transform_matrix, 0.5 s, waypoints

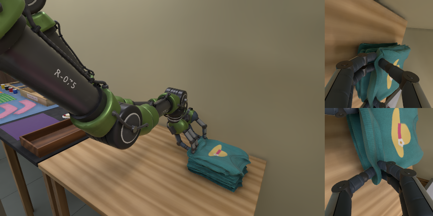R 605 120 95, 43 -43 -80, 34 -74 58, 2, tips 0 -14 143, 12 4 147, -12 6 148. L 703 191 94, 45 -53 -72, 47 -55 69, 1, tips 0 6 145, 12 -12 147, -12 -12 146. Base. Camera 224 -462 557, 35 86 -38, 93 -37 3
right matrix: 0.837 0.339 0.429 0.605 0.518 -0.741 -0.427 0.120 0.173 0.579 -0.796 0.095; gripper: 0.002; thumb: 0.000 -0.014 0.143; index: 0.012 0.004 0.147; middle: -0.012 0.006 0.148
left matrix: 0.762 0.467 0.449 0.703 0.648 -0.548 -0.529 0.191 -0.001 0.694 -0.720 0.094; gripper: 0.001; thumb: 0.000 0.006 0.145; index: 0.012 -0.012 0.147; middle: -0.012 -0.012 0.146
base: 0.000 0.000 0.000

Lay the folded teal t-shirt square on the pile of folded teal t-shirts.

right matrix: 0.838 0.338 0.429 0.605 0.518 -0.741 -0.427 0.120 0.173 0.580 -0.796 0.095; gripper: 0.033; thumb: 0.000 -0.026 0.146; index: 0.012 0.025 0.147; middle: -0.012 0.025 0.147
left gripper: 0.033; thumb: 0.000 0.026 0.145; index: 0.012 -0.024 0.146; middle: -0.012 -0.024 0.146
base: 0.000 0.000 -0.001
